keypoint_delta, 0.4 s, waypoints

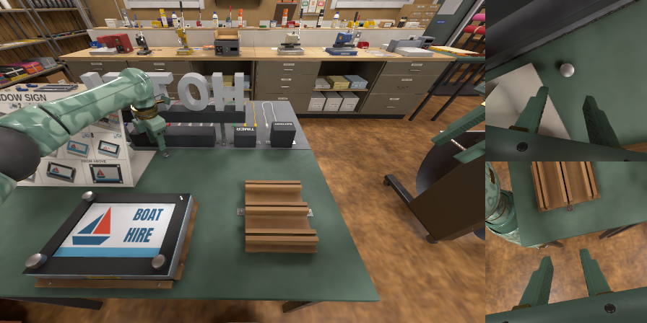R 365 176 219, -44 90 1, 0 -1 100, 35. L -312 363 472, -12 99 7, 79 14 -60, 46. Base. Head 0 44. Camera 451, 0 70 72, 100 0 0

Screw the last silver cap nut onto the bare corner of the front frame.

R500500500 L501554521504501505495501492 B500500500
